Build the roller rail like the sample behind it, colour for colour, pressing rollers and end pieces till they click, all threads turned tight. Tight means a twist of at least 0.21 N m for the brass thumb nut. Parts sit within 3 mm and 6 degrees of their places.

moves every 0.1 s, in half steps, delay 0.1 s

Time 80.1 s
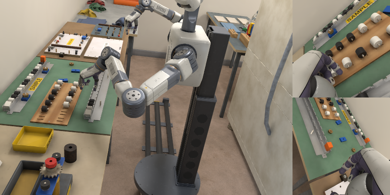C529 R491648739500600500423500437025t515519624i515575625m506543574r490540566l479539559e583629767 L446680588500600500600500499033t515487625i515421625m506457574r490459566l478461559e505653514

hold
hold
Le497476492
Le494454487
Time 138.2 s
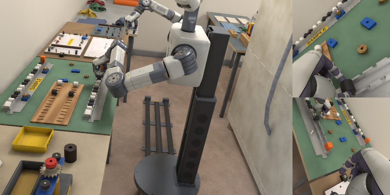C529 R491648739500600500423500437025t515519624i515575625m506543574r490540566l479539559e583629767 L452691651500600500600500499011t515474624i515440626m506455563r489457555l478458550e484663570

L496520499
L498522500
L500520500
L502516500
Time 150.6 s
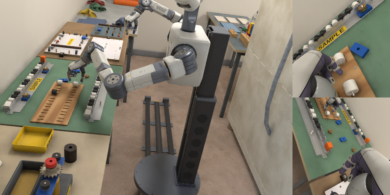C529 R491648739500600500423500437025t515519624i515575625m506543574r490540566l479539559e583629767 L422692632500600500600500500032t515486625i515421626m506457574r490460566l479461559e483658557

L502524500
L502524500i500505500
L500512500t500496500i500506500
Lt500496500i500506500
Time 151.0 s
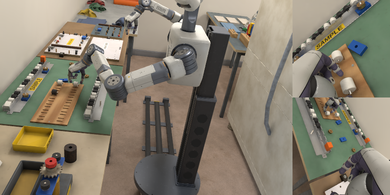C529 R491648739500600500423500437025t515519624i515575625m506543574r490540566l479539559e583629767 L422696632500600500600500500025t515482625i515425626m506457574r490460566l479461559e484660557

Lt500496500i500506500
Lt500495500i500506500
Lt500495500i500506500
Lt500495500i500506500
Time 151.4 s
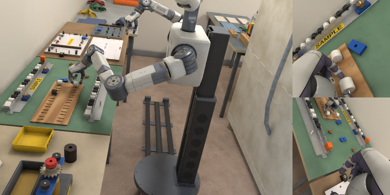C529 R491648739500600500423500437025t515519624i515575625m506543574r490540566l479539559e583629767 L422696632500600500600500500017t515477625i516433626m506457574r490460566l479461559e484660557

Lt500495500i500507500
Lt499494500i500507500
Lt500497499i500504499
Lt500492498i501509497m500500498r500500499l500500499
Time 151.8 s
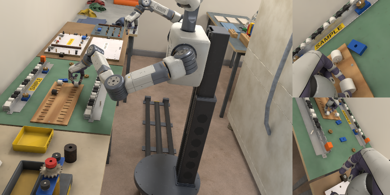C529 R491648739500600500423500437025t515519624i515575625m506543574r490540566l479539559e583629767 L422696632500600500600500500011t515473625i515437627m506457574r490460566l479461559e484660557

Lt501486496i502514495m500500497r500500497l501500497
Lt502484495i503515494
Lt502483495i503516494m500500497r500500497
L500500500i503516495m500500497r500500497l501500497
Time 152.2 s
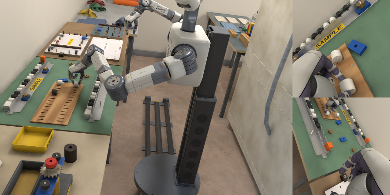C529 R491648739500600500423500437025t515519624i515575625m506543574r490540566l479539559e583629767 L422696632500600500600500500009t515472624i516438626m506457572r490460563l479461557e484660557

L500496500m500500497
L502478504m500500497r500500497
L509460511m500500497r499500497l500500498
L529458537e487482522
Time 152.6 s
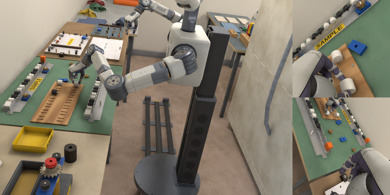C529 R491648739500600500423500437025t515519624i515575625m506543574r490540566l479539559e583629767 L423693632500600500600500500009t515472624i516438626m507456568r491460560l480461554e483658558

L551472564m500500497r500499498l500499498e487488542
L563486583
L566494586
L567500584m500499498r499499499l500499499
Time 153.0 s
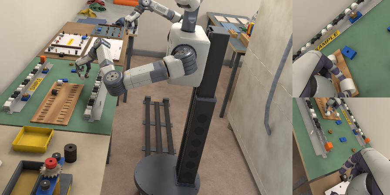C529 R491648739500600500423500437025t515519624i515575625m506543574r490540566l479539559e583629767 L433688645500600500600500500009t515472624i516438626m507456565r491459558l479460552e482658568

L567500584
L567500584e499488569
L563502581r500499499l500499499e492466562
L546510559e489458542
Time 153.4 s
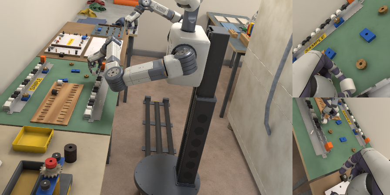C529 R491648739500600500423500437025t515519624i515575625m506543574r490540566l479539559e583629767 L447688662500600500600500500010t515472624i516438626m507455563r490459557l479459551e481655582

L527518535e493472523
L512514515e495482509
hold
hold
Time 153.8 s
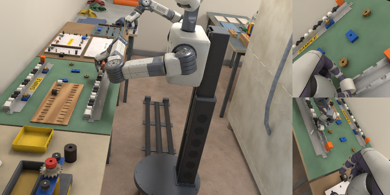C529 R491648739500600500423500437025t515519624i515575625m506543574r490540566l479539559e583629767 L452691669500600500600500500010t515472624i516438626m507455563r490458556l478459551e480651585

Lt503484496m500500499r500499499
L500500500
L498506500501496504500
L498512500501492508500e499494504
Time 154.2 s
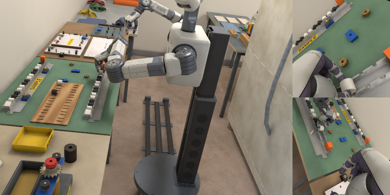C529 R491648739500600500423500437025t515519624i515575625m506543574r490540566l479539559e583629767 L452691669500600500600500500010t516472624i516438626m507455563r490457556l478458551e480651585

L500520500e496488502
L500522500e496488501
L500522498
L500516498
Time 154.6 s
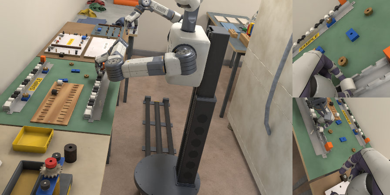C529 R491648739500600500423500437025t515519624i515575625m506543574r490540566l479539559e583629767 L452695669496600500600504503010t516472624i516438626m507455562r490457556l478458551e480650586

hold
hold
hold
L500500500t501492498i501509497
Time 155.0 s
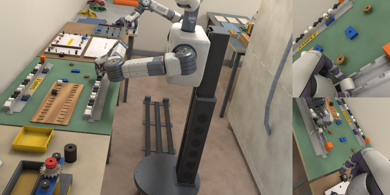C529 R491648739500600500423500437025t515519624i515575625m506543574r490540566l479539559e583629767 L452696669496600500600504503010t516472624i516438626m507455562r490457556l478458551e480650585

L500496500t500501500i500501500
L498484500t500502500i500498500
L494474501t500504500i500496500
L484474502500502498500t500508500i500489499m500500502r500501502l500501501e494478501
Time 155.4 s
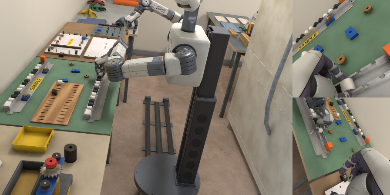C529 R491648739500600500423500437025t515519624i515575625m506543574r490540566l479539559e583629767 L452694669496600500600504503013t516474625i516436626m507455562r490457556l478458551e480649585

L476484501499504496500i499491499m500501507r500502506l500501503e492470497
L474496499499506494500t499502500i499494500m500502508r500501504l501502506e494476497
L476504499i499499500m500501508r500501503l500500504e496482497
L486508500499502496500i500501500m500500505r500501505l500501503
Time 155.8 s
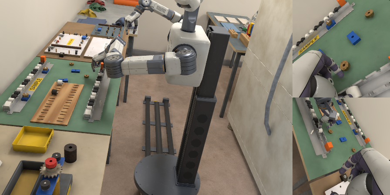C529 R491648739500600500423500437025t515519624i515575625m506543574r490540566l479539559e583629767 L447691669499600500600501500023t515480625i515427626m507457569r490459560l479460555e478644585

L498512500m500499504l500500502
L502520500t500499500i500501500r500500504
L502526500l500500502
L500534498500500500500r500500501
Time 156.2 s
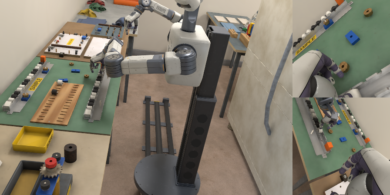C529 R491648739500600500423500437025t515519624i515575625m506543574r490540566l479539559e583629767 L446693669500600500600500499021t515478624i515428626m507456574r490460565l478460557e479645585

L498542498l500500502
hold
L496542497
hold
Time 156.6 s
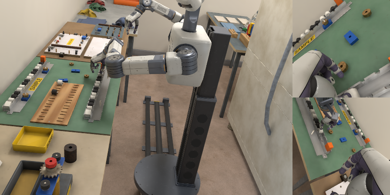C529 R492647739500600500423500437025t515519624i515575625m506543574r490540566l479539559e583629767 L447693669501600501600499499019t514477623i515428626m507456574r490460566l478460559e479646585

Lt503501502
L497538494t503509502i500494500
L495518493t504512502i500492500
L489496489t504514502
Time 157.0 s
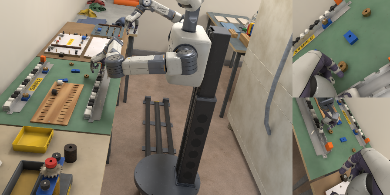C529 R492648739500600500423500437025t515519624i515575625m506543574r490540566l479539559e583629767 L447693669502600501600498499022t515478624i515424626m507456574r490460566l478460559e479646585

L464482472t502515501e492482473
L441472451t500511500e490476455
L423476433t498500499e491478447
L416490430t498495499e495486446
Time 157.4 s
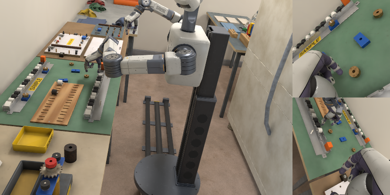C529 R491648739500600500423500437025t515519624i515575625m506543574r490540566l479539559e583629767 L436689661501600500600499499038t517492625i515421626m507456574r490460566l478460559e477642578

L412500429
L410500431
L412500431
L414500430
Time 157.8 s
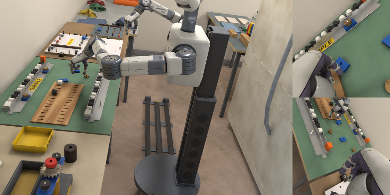C529 R491648739500600500423500437025t515519624i515575625m506543574r490540566l479539559e583629767 L418689646501600500600499499033t516487624i515421626m507456574r490460566l478460559e477641569

L416500430
L419502432e500490482
L439512451
L462520471
